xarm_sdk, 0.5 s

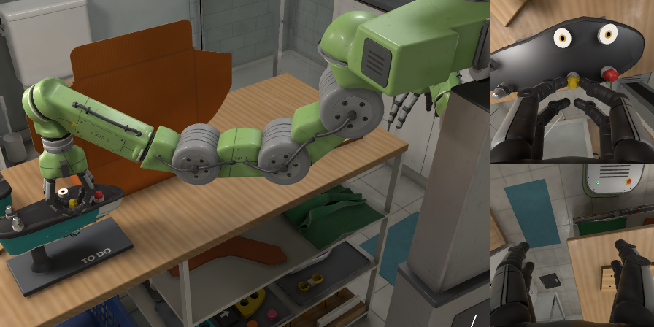R 416 -342 113, 0 0 -100, 0 100 0, 126, tips 18 -74 147, 18 74 147, -18 74 147, -18 -74 147. L 378 678 187, -7 0 -100, -11 -99 1, 14, tips 18 16 146, 18 -14 146, -18 -10 145, -18 10 144. Base. Camera -613 790 982, 71 -38 -59, -47 -88 1
right.set_servo_cartesian([415.8, -342.3, 113.2, -180.0, -0.1, 180.0])
right.set_gripper_position(850)
right.move_thumb(18.4, -73.8, 146.7)
right.move_index(18.4, 73.7, 146.7)
right.move_middle(-18.4, 73.7, 146.7)
right.move_ring(-18.4, -73.6, 146.7)
left.set_servo_cartesian([378.4, 677.9, 187.0, 179.7, 3.9, -6.2])
left.set_gripper_position(96)
left.move_thumb(18.5, 16.0, 146.3)
left.move_index(18.4, -14.3, 146.0)
left.move_middle(-18.4, -10.2, 144.5)
left.move_ring(-18.4, 10.4, 144.3)
base.move(0.0, 0.0, 0.0)

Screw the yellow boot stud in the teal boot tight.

right.set_servo_cartesian([415.8, -342.3, 113.2, -179.9, -0.1, 180.0])
left.set_servo_cartesian([384.3, 688.7, 186.8, 179.8, 4.1, -48.9])
left.set_gripper_position(2)
left.move_thumb(18.5, 5.8, 143.3)
left.move_index(18.4, -2.1, 141.9)
left.move_middle(-18.4, -3.0, 141.5)
left.move_ring(-18.4, 3.2, 141.3)
base.move(0.0, 0.2, 0.0)
